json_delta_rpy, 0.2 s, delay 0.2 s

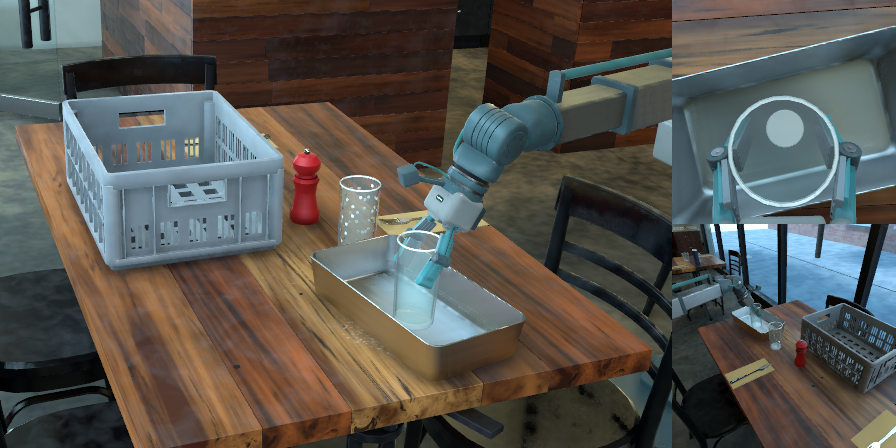R 905 255 94, 48 -2 -88, -3 -100 0, 62. Base. Camera 1562 1409 747, -38 -83 -41, -92 39 5

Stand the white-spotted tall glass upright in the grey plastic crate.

{"arm": {"position": {"x": -3.7, "y": -0.3, "z": 15.7}, "grip": 1.00}}
